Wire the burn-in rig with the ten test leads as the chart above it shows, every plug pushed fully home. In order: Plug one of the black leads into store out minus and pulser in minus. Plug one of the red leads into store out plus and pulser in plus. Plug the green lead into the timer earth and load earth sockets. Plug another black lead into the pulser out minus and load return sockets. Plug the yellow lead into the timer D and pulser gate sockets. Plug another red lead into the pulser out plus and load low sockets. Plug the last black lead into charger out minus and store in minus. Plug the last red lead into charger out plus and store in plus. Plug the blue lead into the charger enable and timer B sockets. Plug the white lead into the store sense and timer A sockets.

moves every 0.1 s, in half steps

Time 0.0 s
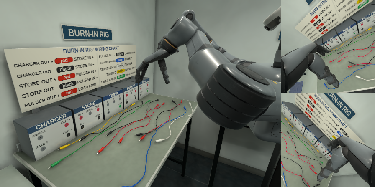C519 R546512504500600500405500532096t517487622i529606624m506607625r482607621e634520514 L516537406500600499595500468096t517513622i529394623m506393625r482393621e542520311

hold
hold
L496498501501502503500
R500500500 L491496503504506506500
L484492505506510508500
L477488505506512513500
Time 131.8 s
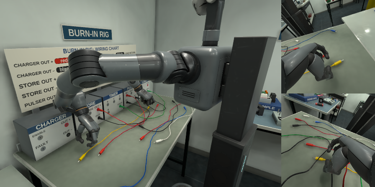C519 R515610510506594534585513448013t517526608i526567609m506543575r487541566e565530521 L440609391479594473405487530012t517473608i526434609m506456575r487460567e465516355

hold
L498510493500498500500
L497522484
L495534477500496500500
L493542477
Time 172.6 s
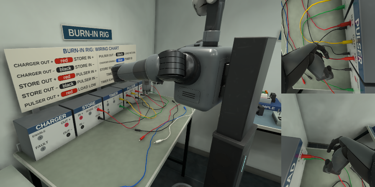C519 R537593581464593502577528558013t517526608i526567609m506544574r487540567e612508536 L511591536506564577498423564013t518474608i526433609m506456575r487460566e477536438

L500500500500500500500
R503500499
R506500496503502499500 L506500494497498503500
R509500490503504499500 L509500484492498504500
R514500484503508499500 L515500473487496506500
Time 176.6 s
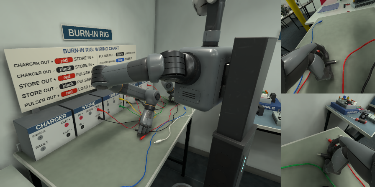C519 R572622544487594532599513501012t517526608i526566608m506544574r487540567e615518536 L500622436468594512500487599012t518474608i526435608m506456575r487460566e461535409

R498504499
Li500498502
hold
Rt500502500i500498501 Lt500499500i500500502
Rt500505500i499496501 L501504503t500495500i500503502
R498502499 L501502504
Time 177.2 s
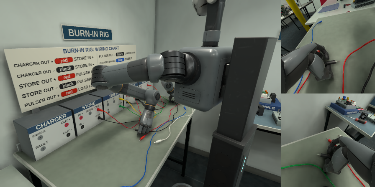C519 R572622544488594532599512501009t517529608i526564609m506544574r487540567e615518536 L500621436468594512500488599009t518471608i526435609m506456575r487460566e461535409

Ri499496500 Li500504501
Ri499495500 L501504504i500505500
Rt500501500 Lt500498500i500505500
Rt500502500i500496501 Li500505500
Rt500503500i500496501 Lt500498500i500504501
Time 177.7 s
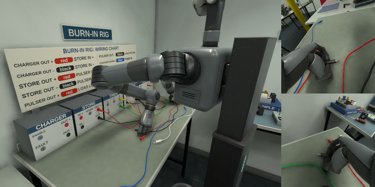C519 R572622544488594532599513501003t517532608i525559609m506544574r487540567e615518536 L501622436468594512500487599003t518468608i525442608m506456575r487460566e461535409

Rt500503500i500495500 Lt500497500i500504501
Rt500499500i500499500 L499502502t500501499i500500501
Rt501506497i500495497m500500499r500500499 Lt500493497i499506497m500500498r500500499
Rt502512494i499489493m500500497r500500497 Lt501486493i499512492m500500497r500500497
Rt503517491i499485490 Lt503482491i499516490m500500497
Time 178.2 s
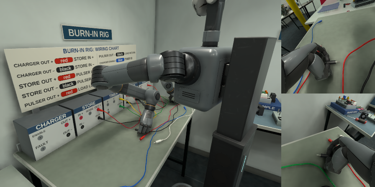C519 R572623544488594532599513501000t517534607i525556608m506544573r487540565e615518536 L501622437468594512500487599000t516465607i525444608m506456573r487460565e461535409

R500500500i499487491m500500497r500500497 Lm500500497r500500497
Rt503512495i499489494m500500497r500500497 Lt504484492m500500497r500500497
Rt503508497i499492496m500500497r500500497 Lm500500497r500500497
Rt503506498i499494497m500500497r500500497 Lm500500497r500500497
Rm500500497r500500497
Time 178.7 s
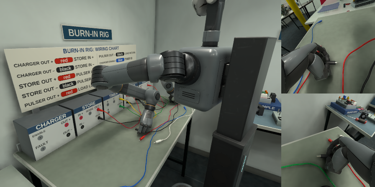C519 R572622544488594532599513501000t516535607i525556608m506544568r487540560e615518536 L501622437468594512500487599000t515464606i525444608m506456568r487460560e461535409

Rm500500497 Li499516490m500500497r500499497
Rm500500497r500501498
Lm500500497
Lt505484492r500499499
Rm500501499r500501499
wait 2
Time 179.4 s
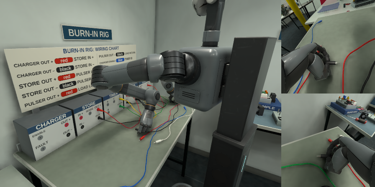C519 R572622544487594532599513501000t516535607i525556608m506545564r487542557e615518536 L501622437468594512500487599000t515464607i525445608m506456564r487458557e461535409

R500496500r500501499 L500498500
R500492500 L500494500
R500484500 L500486500t505485493i499515491m500499499r500499499
R501478498 L500480500t504489495i499511493
R504472493 L503476497t503493497i499508496m500499499r500499499
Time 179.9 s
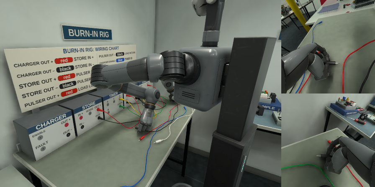C519 R572619544487594532599513501000t516534607i525556608m506545564r486543556e617516536 L501619437468594513500487599000t515465607i525445609m506455564r486457556e460533409

R511470487499498502500 L506472494500502500500
R515466480499494504500 L512470489502502501500
R522464472498492506500 L520468484
R532466462496490507500 L528470478503502499500
R536470455496490507500 L535474471505502497500
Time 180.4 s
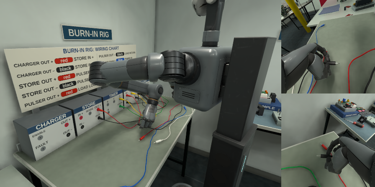C519 R577610537481594529598517506000t516534607i525556608m506545564r486543556e627510534 L505611433469594515502485599000t515465607i525445609m506455563r486457556e459530407

R529474451496490507500t503508497i499492496 L541478465505502497500
R520476447496490507500t503507497i499493496 L544480462505502497500
R504476451496490507500t503509496i499492495 L540482461505504497500
R489476452496494507500t503507497i499493496e499484497 L535482463505504497500
R471478455496496505500e479494508 L524480485503504499500
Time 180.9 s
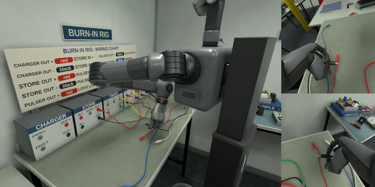C519 R580603524472593524596525514000t516534607i525556608m506545564r486543556e635505530 L516605423471594521504480598000t515465607i525445609m506455563r486457556e459531407

R455480458499498504500e461502517 L510478508503508499500
R446480461499500504500e446506518 L492478525505510497500
R437478462497502503500e433504518 L473476531505510497500
R435480462497502503500e430506515 L450476530503512499500
R435480462499502504500e427508510 L430476525503514499500
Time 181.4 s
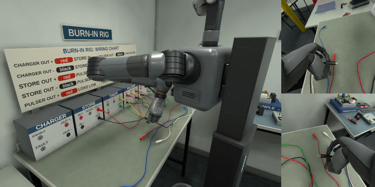C519 R565597513469592522595528513000t516534607i525556608m506545564r486543556e620506535 L512599429475593526513476596000t515465607i525445609m506455563r486457556e458524404

R435478460499502504500e427508505 L413474520504516499500
R435478460499500504500e431504505 L405472513504516499500
R435478462498500506500e431504498 L401474499504514501500t503491496i499509495
R435480462e434502497 L399476488504514501500t503492497i499508496
R442482464499502504500 L408476480503514499500t503490495i499509494
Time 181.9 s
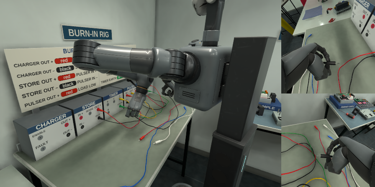C519 R546591502466592521594532512000t516534607i525556608m506545564r486543556e600508535 L486592431480592533526473593000t515465607i525445609m506455563r486457556e458508377

R447482468499502504500 L418478473503512499500t503492496i499508495
R456484475499500504500 L437482473502510501500
R466488480 L453484476502510501500
R477492486499500502500 L468488483
R484494491 L478494489499504502500
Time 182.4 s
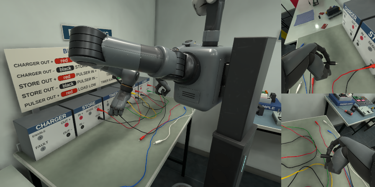C519 R535587495465591521593534511000t516534607i525556608m506545564r486543556e588508533 L470587425485592536534471589000t515465607i525445609m506455563r486457556e467501356

R491498495499500502500 L489498494
hold
hold
hold
hold
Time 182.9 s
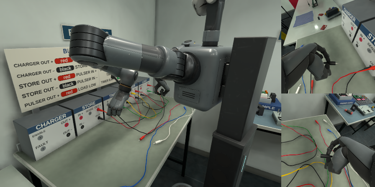C519 R534587495464591521593535511000t516534607i525556608m506545564r486543556e587509533 L469587425484592536535471589000t515465607i525445609m506455563r486457556e468501355

B500500501
B500500506
B500500518
L501500498 B500500534
L499500496 B500500548
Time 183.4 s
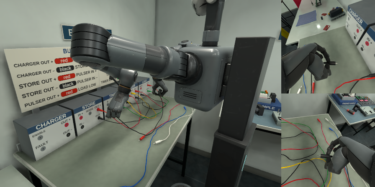C519 R528587492462591518592535517000t516534607i525556608m506545564r486543556e581509533 L468587417482592534529471591000t515465607i525445609m506455563r486457556e471501349

R497498497 B500500558
L499500496 B500500565
B500500570
B500500572
B500500572
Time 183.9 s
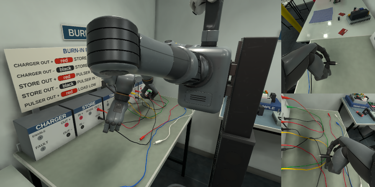C519 R509587474459591508585535540000t516534607i525556608m506545564r486543556e551508528 L470587386474592529504471596000t515465607i525445609m506455563r486457556e490501322

R501500498 B500500567
B500500560
B500500550
R501500503 B500500537
B500500523
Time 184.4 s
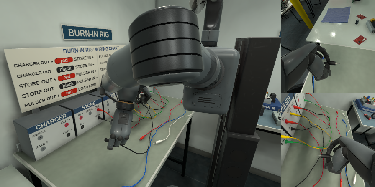C519 R498587458458591500576534556000t516534607i525556608m506545564r486543556e526509518 L477587365469592523486471595000t515465607i525445609m506455563r486457556e511501304

L499498504
R503500505
hold
hold
hold
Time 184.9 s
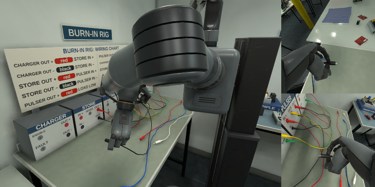C519 R498587458458591500575535556000t516534607i525556608m506545564r486543556e525508518 L477587365468592523485471595000t515465607i525445609m506455563r486457556e512501303

hold
R494500494 L494502500500502500500
R485502489497500501500 L484504503502504501500
R473502480495500503500 L473508506504504499500
R461502470494500504500 L463512504504506499500
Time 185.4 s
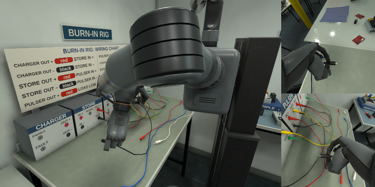C519 R494587455457590498575537555000t516534607i525556608m506545564r486543556e524509516 L473588366469592526488469594000t515465607i525445609m506455563r486457556e511501304

R450504460494500506500 L451516507507510498500
R440504451492500506500t504508497 L440518510507512498500
R430506443489500507500i499492496 L431520511509514499500t504491496
R425508439489500507500 L426522513509514499500t504489495i499510494
R425508435489498509500t503510495i499491495 L425522515509514499500t504487494i499511493
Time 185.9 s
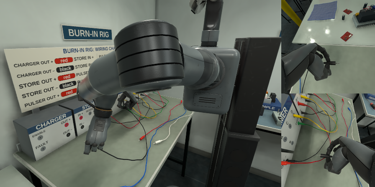C519 R475589440452587491573545551000t517534607i525556608m506545564r486543556e515513505 L455594369475590536498463593000t515465607i525445609m506455563r486457556e505504307

R426508431489498509500t503512494i499489493 L425520515509512499500t504485493i499513492
R428512432489500509500t504514493i499488492 L427520516509510499500t505484492i499514491
R430514432491500510500t504515492i499486491 L429520517506510500500t505483491i499516489e466514527
R433522440491500508500t505517491i499485490 L429520517506510500500e465514530
R439532450492500506500 L431518517506510500500
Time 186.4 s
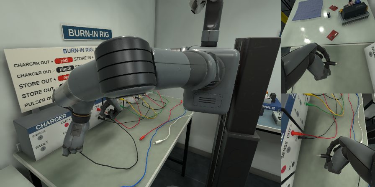C519 R455594422447583484570554547000t517535607i525555608m506545564r486543556e508519487 L435600374481588544507456590000t514464607i525445609m506455563r486457556e496509314

R443542462492500506500 L436520517504508499500
R447548474494500504500 L439518518504508499500
R456552487496500505500 L446516516504506499500
R461552498 L453516514504504499500
R469546504 L462514513503504499500
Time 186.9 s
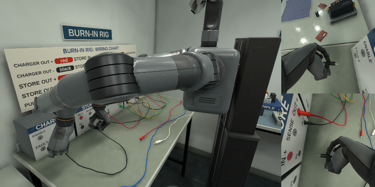C519 R442608417444581481568558545000t517535607i525556608m506545564r486543556e506528474 L420605379486586549511453587000t514464607i525445609m506455563r486457556e488515322

R474538508 L471512511t506485492i499514490
R480528508497498501500t504514493i499486491m500500499 L482508509t505489495i499511493
R487516506t504510496i499490494 L490506505t505493497i499508496
R492508506t503507497i499493496 L494504504
R495504503 L495502503i499508495
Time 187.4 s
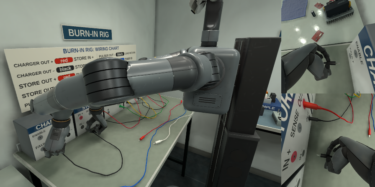C519 R438613419444580479568559545000t517535607i525556609m506545563r486543556e507533471 L415607381486586549512453587000t515465608i525445609m506455563r486457556e485518326

hold
R500500500t503507497
hold
hold
hold
